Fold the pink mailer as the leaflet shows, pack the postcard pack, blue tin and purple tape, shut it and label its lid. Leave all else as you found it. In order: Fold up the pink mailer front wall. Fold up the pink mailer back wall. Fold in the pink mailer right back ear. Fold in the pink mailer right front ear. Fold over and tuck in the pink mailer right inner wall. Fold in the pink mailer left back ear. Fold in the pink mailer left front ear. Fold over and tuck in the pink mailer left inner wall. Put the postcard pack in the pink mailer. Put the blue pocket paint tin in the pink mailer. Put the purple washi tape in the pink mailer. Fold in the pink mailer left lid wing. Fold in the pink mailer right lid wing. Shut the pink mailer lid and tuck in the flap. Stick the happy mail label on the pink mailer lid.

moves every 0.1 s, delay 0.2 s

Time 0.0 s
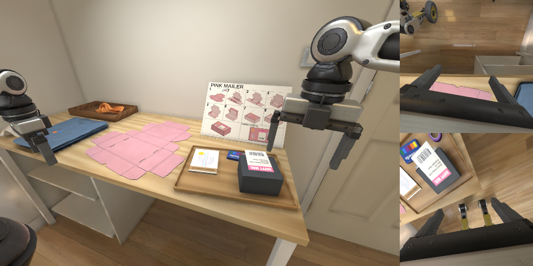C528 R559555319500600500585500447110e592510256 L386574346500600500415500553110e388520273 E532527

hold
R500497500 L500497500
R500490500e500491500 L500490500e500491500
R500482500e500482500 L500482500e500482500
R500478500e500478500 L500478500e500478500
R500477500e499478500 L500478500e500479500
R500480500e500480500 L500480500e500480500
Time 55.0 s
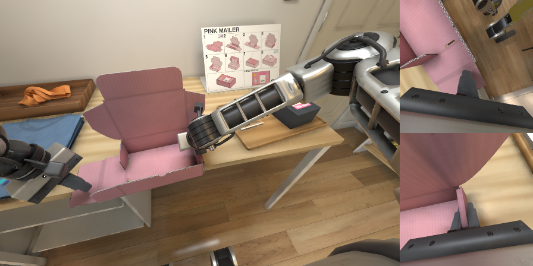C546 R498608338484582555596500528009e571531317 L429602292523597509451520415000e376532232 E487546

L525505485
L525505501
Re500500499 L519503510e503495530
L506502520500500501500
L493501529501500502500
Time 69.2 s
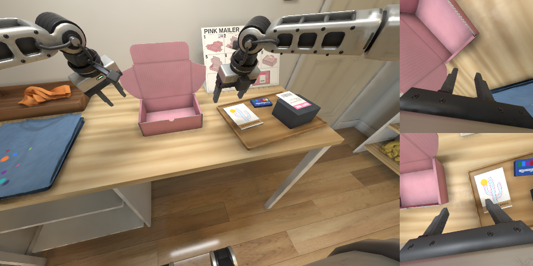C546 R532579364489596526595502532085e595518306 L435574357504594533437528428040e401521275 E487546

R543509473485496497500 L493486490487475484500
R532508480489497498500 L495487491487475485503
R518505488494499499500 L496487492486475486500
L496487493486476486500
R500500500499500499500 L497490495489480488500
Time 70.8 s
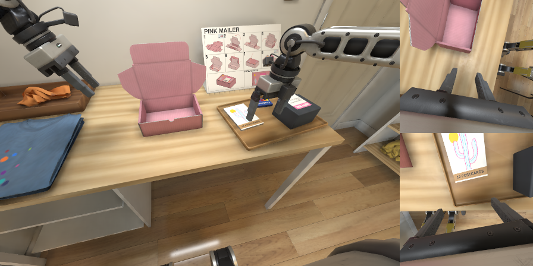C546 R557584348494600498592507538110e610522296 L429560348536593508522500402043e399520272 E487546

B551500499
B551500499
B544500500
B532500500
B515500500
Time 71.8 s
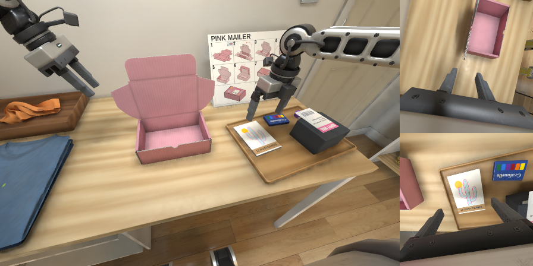C546 R557584347494600497592507538110e609522297 L429560348536593508521500402043e399519273 E487546

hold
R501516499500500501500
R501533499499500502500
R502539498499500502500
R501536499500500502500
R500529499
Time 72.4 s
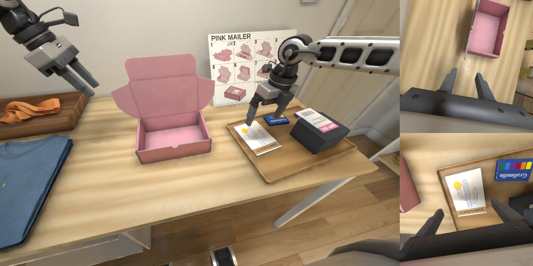C546 R558591347492600496592509538110e610525296 L429560348536593508521500402043e399519273 E487546

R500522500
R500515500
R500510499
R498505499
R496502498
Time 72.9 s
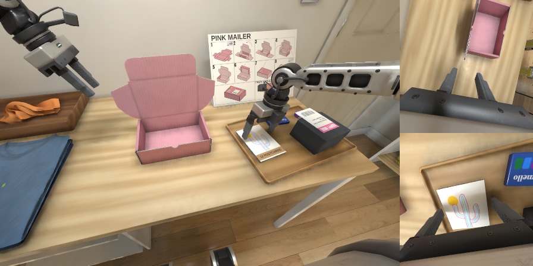C546 R558606347491599496592510538110e609530297 L429560348536593508521500402043e399519273 E487546

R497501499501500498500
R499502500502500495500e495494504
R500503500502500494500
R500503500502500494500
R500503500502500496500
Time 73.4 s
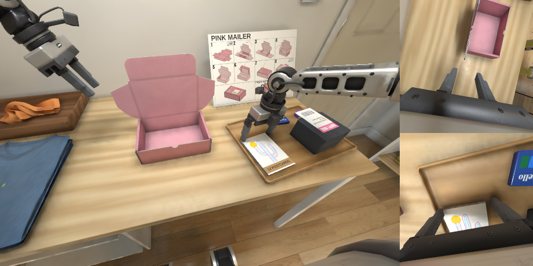C546 R557608346494600498592506538110e608529299 L429560348536593508521500402043e399519273 E487546

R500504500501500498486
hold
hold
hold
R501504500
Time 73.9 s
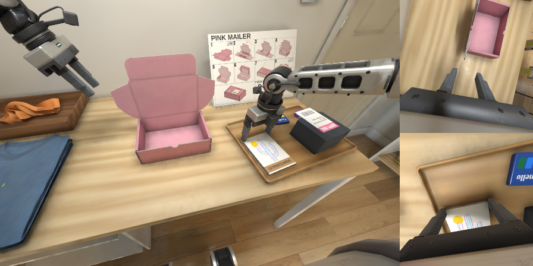C546 R556607346499600500592501538097e607528300 L429560348536593508521500402043e399519273 E487546

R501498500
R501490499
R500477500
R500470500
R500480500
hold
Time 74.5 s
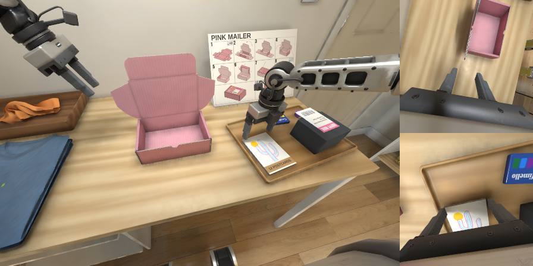C546 R557602346500600500593500538096e608527299 L429560348536593508521500402043e399519273 E487546

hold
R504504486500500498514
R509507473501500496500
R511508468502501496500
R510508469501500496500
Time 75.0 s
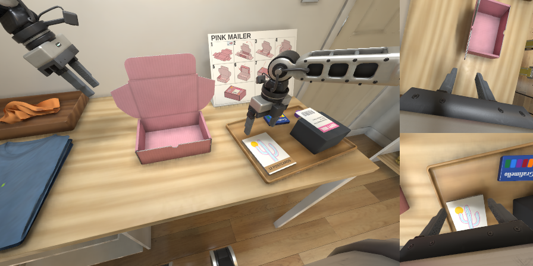C546 R557598343501600500593499538101e609525297 L429560348536593508521500402043e399519273 E487546

R508507474501500497500
R506506481501500498500
R503508490
R501511497e498499502
R500512500
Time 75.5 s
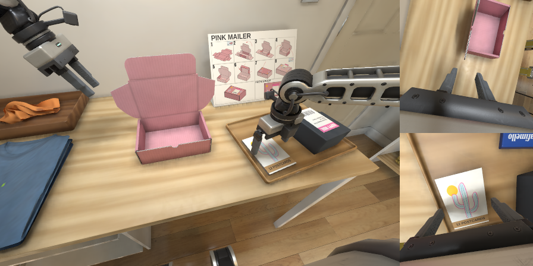C546 R562602329507600504592492537110e617528289 L429560348536593508521500402043e399519273 E487546

R500510501
R502506501
R503502501
R502502500499500502500
R501503500498500504500
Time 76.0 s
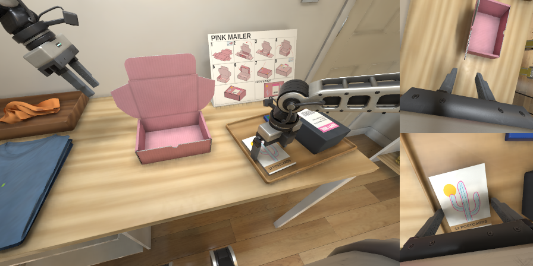C546 R563607328508600503592492538110e616528290 L429560348536593508521500402043e399519273 E487546

R501503501498500505500
R500503501498500505500
hold
R500500500
hold
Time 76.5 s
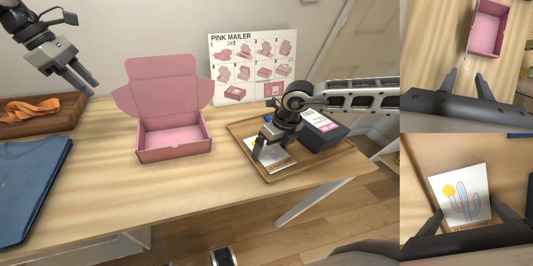C546 R563608328501600500593499538110e618529288 L429560348536593508521500402043e399519273 E487546

R500500500500501500486
R500500500
R500500500500500500500
hold
R500496500
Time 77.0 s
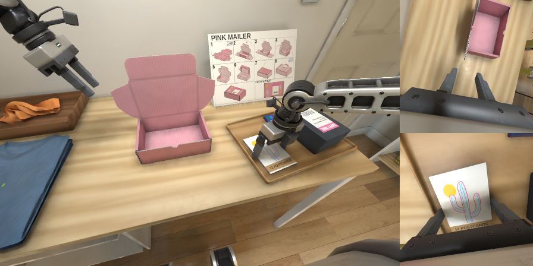C546 R563608328500600500593500537104e618529288 L429560348536593508521500402043e399519273 E487546

R500490500
R500481500
R500472499
R500474500
R500488500
R500498500
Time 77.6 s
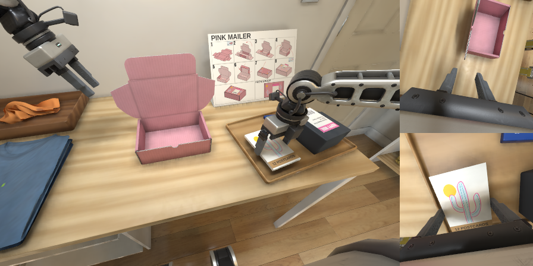C546 R563600328500600500593500537104e619528286 L429560348536593508521500402043e399519273 E487546

hold
R500500500
R497487501500503500500
R493463503500509500500
R483458506500519500500
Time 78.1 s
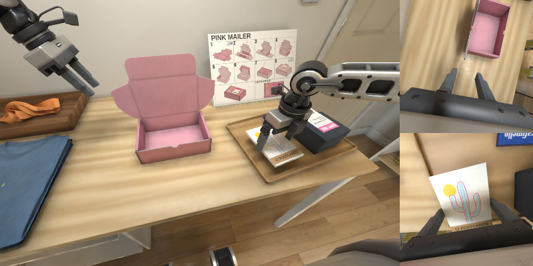C546 R563597328500600500593500537104e619527285 L429560348536593508521500402043e399519273 E487546

R471473511500533500500e480481522
R464489514499542500500e473481528
R462496515500545500500
R463499514500545500500
R463499514501545500500
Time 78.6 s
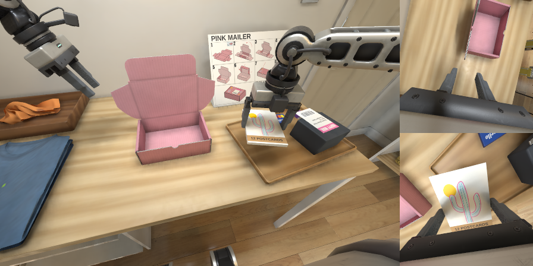C546 R550583334500600499598500482104e611520294 L429561348536593508521500402043e399519273 E487546

R461499514501545500500e466489521
R460499514501545501500
R455499513500542501500
R447500509500535500500
R441501505501524500500
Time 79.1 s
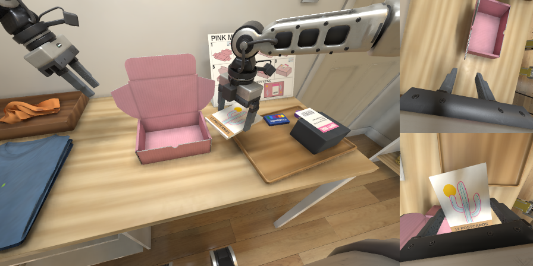C546 R528582342500600500550500413104e592515307 L429560348536593508521500402043e399519273 E487546

R438501499501512500500e445499513
R439504496e444501509
R439508495e444506505
R447520497e451514502
R461538499
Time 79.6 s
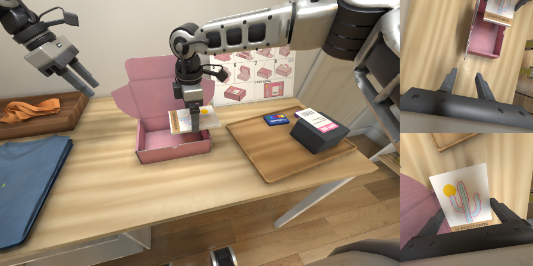C546 R495584342501600499522499402104e563514315 L429561348536593508521500402043e399519273 E487546

R478546500
R492542500
R500532501
R501523501500500501500
R501515500
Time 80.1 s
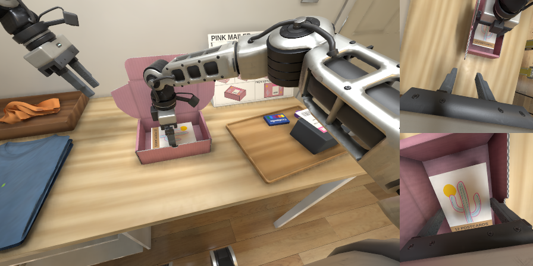C546 R480603341501600500522499402104e544526316 L429560348536593508521500402043e399519273 E487546

R501508500
R500503500500500500510
hold
hold
hold
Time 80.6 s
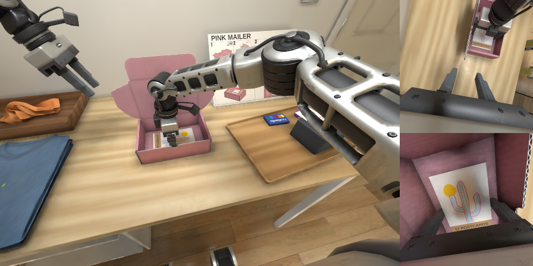C546 R480609342500600500522500402110e543530317 L429560348536593508521500402043e399519273 E487546

R501493500
R501482500
R502470500
R504462501
R512458502
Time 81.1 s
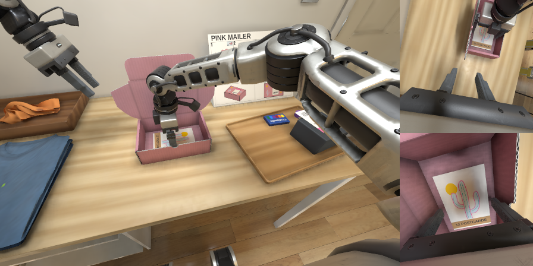C546 R480604342500600500522500402110e544528317 L429560348536593508521500402043e399519273 E487546

R524458502
R537467503500504500500e536475497
R550484504500513500500
R558495504500518499500
R561498505499520499500
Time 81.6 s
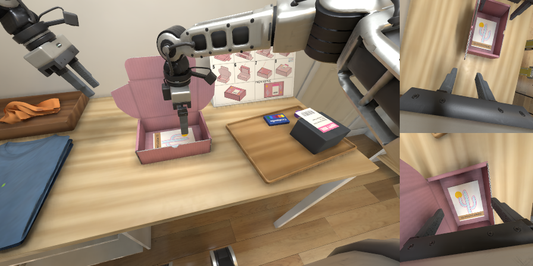C546 R493583343499600500517500401110e556515316 L429560348536593508521500402043e399519273 E487546

R560498507499522500500
R560499510500524500500
R558500514500527499500
R557500519499530499500e532501485
R556500522500531500500e527501486
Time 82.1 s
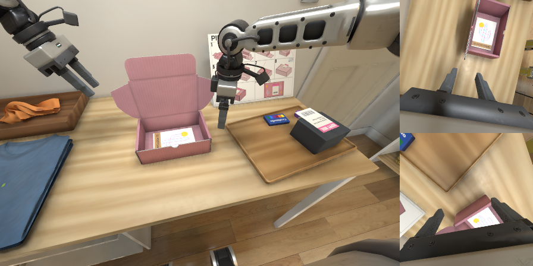C546 R526582347499600500474500403110e584513310 L429560348536593508521500402043e399519273 E487546

R555500523500532500500e523504488
R556501524500533499500e518505490
R556501524500533499500e514505492
R555500524500533500500e511505494
R555501523500533500500
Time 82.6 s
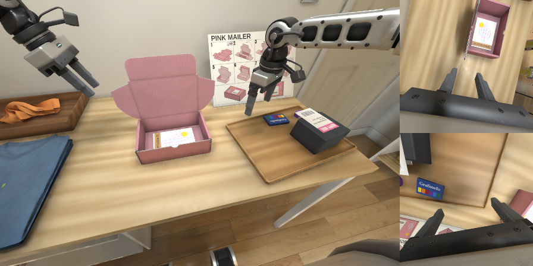C546 R558583359500600500423500437110e599515303 L429560348536593508521500402043e399519273 E487546

R549504520500527499500
R537509515500518499500
R522509509501509499500e502512502
R509505503501503499500
hold
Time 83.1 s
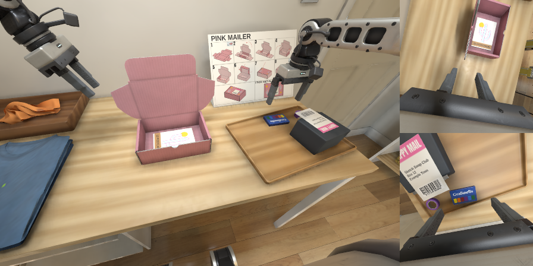C546 R583585370499600499402499480110e603519301 L429561348536593508521500402043e399519273 E487546

hold
hold
R499516501
R499532501
R499538502
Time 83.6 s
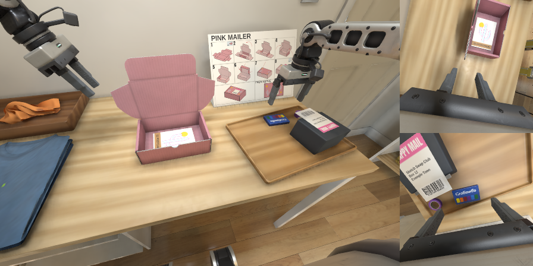C546 R584586370500600500402500482110e604521301 L429560348536593508521500402043e399519273 E487546

R499536502500500500496
R499530500
R499524500500500500496
R500515500
R500508500
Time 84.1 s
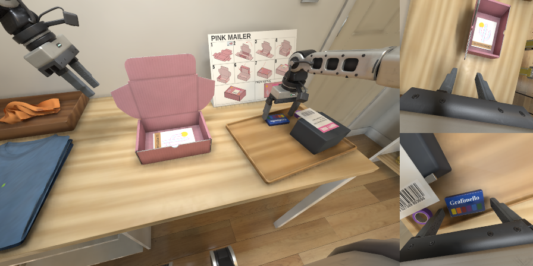C546 R584605371500600500402500481102e602528304 L429560348536593508521500402043e399519273 E487546

R500503500
R500501500
R500500500500500500479
hold
R500501500
